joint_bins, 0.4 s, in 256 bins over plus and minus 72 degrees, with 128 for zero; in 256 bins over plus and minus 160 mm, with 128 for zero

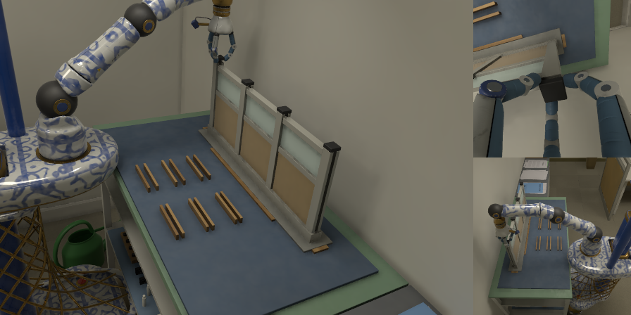R joints -7 46 13 34 -10 100 -31, 627 110 327, 0 0 -100, 70 71 0, 33, tips 0 -25 146, 21 12 146, -22 12 146. Torso joints 584. Base. Camera -50 -1237 818, 44 74 -51, 88 -46 9

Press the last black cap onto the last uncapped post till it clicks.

129 127 128 134 128 123 128 33 128 128 128 128 128 128 128 128 128 128 128 128 128
